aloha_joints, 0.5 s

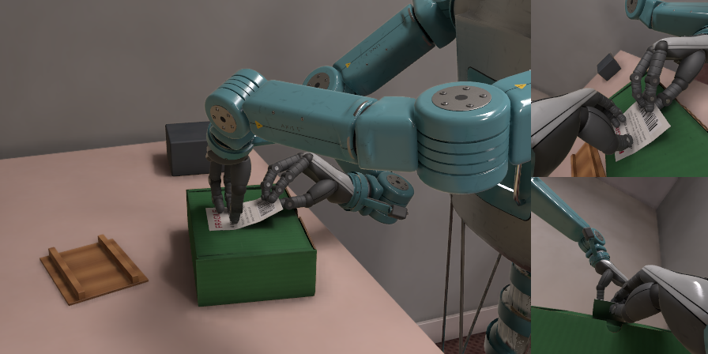R joints 58 26 -109 108 114 97 -48, 484 -43 99, 90 34 -27, 38 -31 87, 0, tips 15 41 124, 20 51 125, 4 56 125. L joints 88 11 -84 67 99 -57 -37, 552 -46 91, 0 0 -100, -8 100 0, 25, tips 15 -27 124, 21 -67 125, 4 -67 125. Torso joints 258. Base. Camera 733 835 525, -24 -89 -39, -97 26 0
[1.541, 0.195, -1.474, 1.163, 1.735, -1.003, -0.642, 0.26, 0.015, -0.027, 0.124, 0.021, -0.067, 0.125, 0.004, -0.067, 0.125, 1.017, 0.458, -1.900, 1.891, 1.984, 1.694, -0.839, 0.00, 0.015, 0.041, 0.124, 0.020, 0.051, 0.125, 0.004, 0.056, 0.125, 0.258, 0.000, 0.000, 0.000]

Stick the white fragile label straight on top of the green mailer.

[1.549, 0.254, -1.526, 1.304, 1.713, -0.947, -0.550, 0.28, 0.015, -0.026, 0.125, 0.021, -0.068, 0.125, 0.004, -0.067, 0.126, 1.018, 0.458, -1.900, 1.892, 1.985, 1.694, -0.839, 0.01, 0.016, 0.045, 0.122, 0.020, 0.044, 0.122, 0.004, 0.055, 0.123, 0.258, 0.000, 0.000, 0.000]
